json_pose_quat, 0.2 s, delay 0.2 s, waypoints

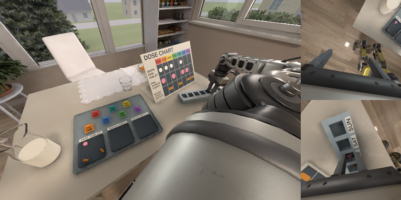R 136 -707 802, 0 0 -100, -77 63 -1, 28. L 221 337 1107, 0 0 -100, 0 -100 0, 110. Base. Head -48 46. Camera 94 -60 1233, 47 -52 -72, -74 -67 0
{"right": {"position": [0.136, -0.707, 0.802], "rotation": [0.001, -0.428, 0.904, -0.003], "gripper": 0.028}, "left": {"position": [0.221, 0.337, 1.107], "rotation": [0.000, 1.000, 0.000, 0.001], "gripper": 0.110}, "base": [0.000, 0.000, 0.000], "head": [-0.839, 0.800]}

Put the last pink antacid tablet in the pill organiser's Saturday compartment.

{"right": {"rotation": [0.001, -0.429, 0.903, 0.000]}}
